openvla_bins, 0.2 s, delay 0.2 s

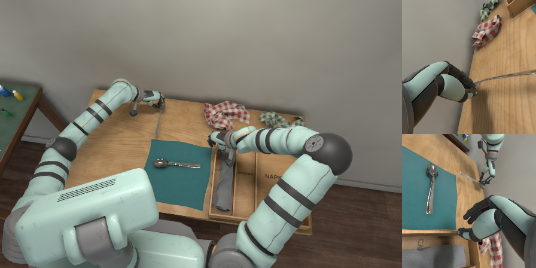R 56 50 970, -4 47 88, -73 -61 29, 20, tips 13 23 104, 17 56 106, 3 55 105. L -186 -120 1111, 8 41 91, -88 46 -13, 0, tips 13 -35 104, 17 -44 104, 3 -49 104. Base. Camera 985, 3 -47 -88

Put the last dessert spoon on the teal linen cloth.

128 128 128 128 128 128 63 128 128 128 128 128 128 128 128 128 128 128 128 128 128 128 0 128 128 128 128 129 128 128 128 128 128 128 128
